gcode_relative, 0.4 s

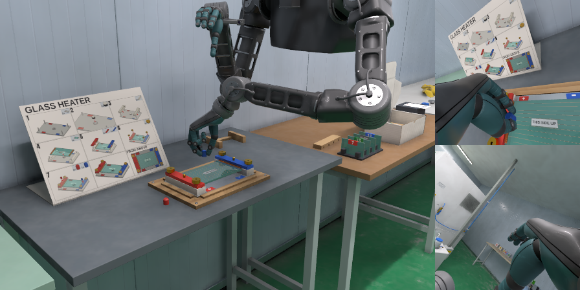R 419 41 449, 46 54 -70, 44 54 71, 96, tips 15 -12 123, 21 106 124, 4 106 125, -13 107 122. L 438 28 120, 0 0 -100, -72 70 0, 8, tips 16 -35 125, 25 -58 126, 6 -58 125, -10 -42 57. Base. Camera 1048 1102 546, -50 -81 -31, -85 52 0

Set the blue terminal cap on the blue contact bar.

T2 G91 G1 X-96.9 Y-34.9 Z-9.1 A-0.2 B0.0 C-20.5 S0.0
